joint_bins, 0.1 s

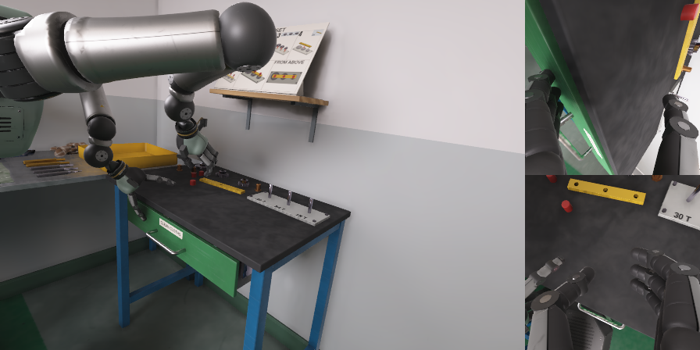R joints 117 62 -120 136 -56 -25 -128, 517 -221 934, 58 16 -80, 26 -97 -1, 45, tips 0 -32 145, 23 31 146, 0 31 147, -23 30 147. L joints 97 1 -130 118 -43 -56 -12, 477 -68 789, 65 -32 -69, 61 -32 72, 126, tips 0 76 145, 23 -76 146, 0 -74 147, -23 -74 147. Torso joints 664. Base. Camera -159 -790 1153, 87 43 -25, 47 -88 11

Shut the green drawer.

128 128 128 128 128 128 128 91 128 128 128 128 128 128 128 128 128 128 128 128 128 128 127 127 130 129 126 254 128 128 128 128 129 128 128 128 128 128 128 128 128 128 128 128
